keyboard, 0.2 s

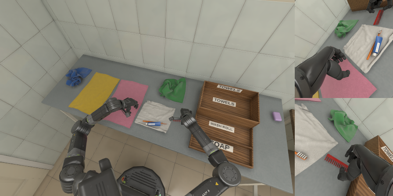R 183 972 429, 1 100 0, 12 0 99, 25, tips 16 19 107, 16 75 108, 6 44 74, -10 40 67, -21 39 59. L -172 899 475, 0 100 0, -68 0 -73, 40, tips 14 -19 124, 21 -74 126, 4 -75 126, -12 -75 122, -28 -77 109. Base. Camera 1010, -6 84 54, 100 7 0

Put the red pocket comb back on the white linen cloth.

R> f5 x1
